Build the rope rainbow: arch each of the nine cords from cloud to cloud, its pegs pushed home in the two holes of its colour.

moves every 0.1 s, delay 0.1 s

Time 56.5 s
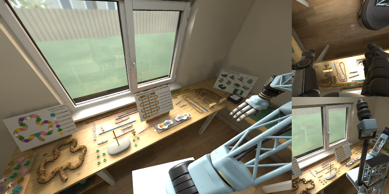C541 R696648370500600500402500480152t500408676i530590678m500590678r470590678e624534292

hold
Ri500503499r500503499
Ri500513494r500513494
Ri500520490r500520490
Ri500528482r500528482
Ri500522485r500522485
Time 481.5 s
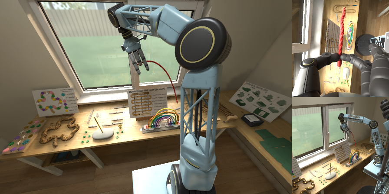C541 R496568417536593511520504402000t500487657i530595676m500510661r470594676e546521323

hold
R500500499
R500501499
hold
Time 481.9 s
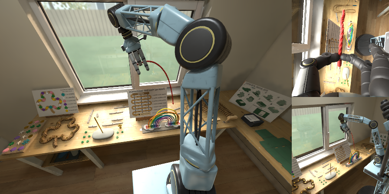C541 R496568417536593511520503402000t500487657i530595676m500510661r470594676e546521322

hold
hold
hold
hold
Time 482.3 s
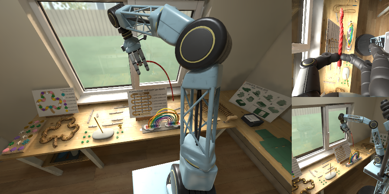C541 R496568417536593511520504402000t500487657i530595676m500510661r470594676e546521322

hold
hold
hold
hold
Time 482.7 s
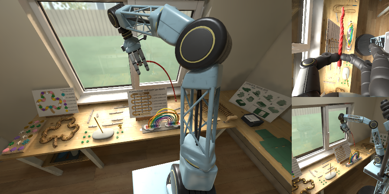C541 R496568417536593511520503402000t500487657i530595676m500510661r470594676e546521322

hold
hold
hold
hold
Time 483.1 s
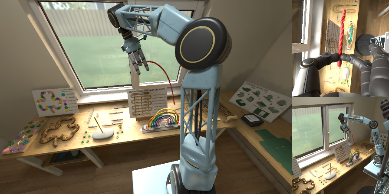C541 R496568417536593511520503402000t500487657i530595676m500510661r470594676e546521322

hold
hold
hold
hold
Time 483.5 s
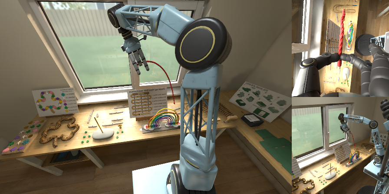C541 R496568417536593511520503402000t500487657i530595676m500510661r470594676e546521322

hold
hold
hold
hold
